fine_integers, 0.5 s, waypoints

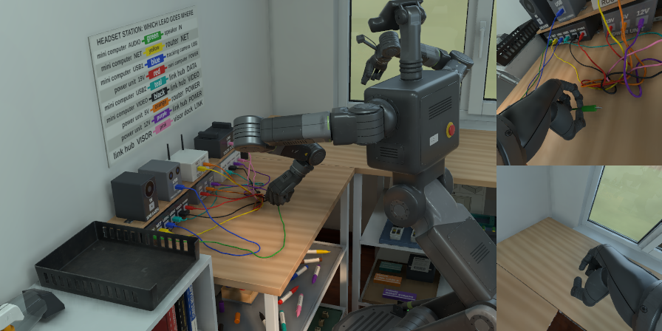R 398 -337 326, 35 21 -91, 52 -85 0, 6, tips 18 32 107, 18 63 107, 7 44 74, -10 40 66, -21 39 59. L 384 191 25, 15 -7 -99, -41 -91 0, 0, tips 17 -38 106, 23 -52 108, 7 -44 67, -10 -42 59, -22 -40 54. Base. Camera -786 1531 907, 65 -66 -38, -73 -68 -6
39768,-33746,32631,-28559,-8077,-6157,642,1768,3188,10655,1781,6265,10743,666,4394,7427,-951,4014,6570,-2132,3917,5935,38382,19140,2523,30280,-6531,2571,0,1675,-3765,10644,2324,-5150,10775,668,-4427,6652,-994,-4170,5920,-2164,-4046,5388,0,0,0

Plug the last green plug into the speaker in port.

39733,-33655,32673,-28576,-8082,-6160,616,1762,3208,10651,1790,6286,10744,663,4403,7447,-955,4009,6534,-2072,3899,5912,36641,28517,8568,30094,-3679,3174,0,1843,-4318,10389,2047,-4800,10573,668,-4427,6762,-1005,-4109,6099,-2102,-3995,5515,19,7,-4
